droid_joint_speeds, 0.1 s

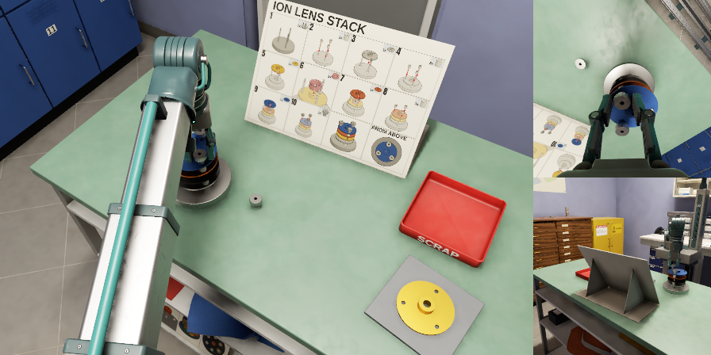R joints -28 103 151 151 0 -103 168, 705 350 146, 0 0 -100, -65 76 0, 33. Torso joints 574. Camera 273 -124 845, 50 36 -78, 55 -83 -3

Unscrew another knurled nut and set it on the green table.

[0.00, 0.00, 0.000, 0.000, 0.00, 0.00, 0.00, 1.00, 0.000]
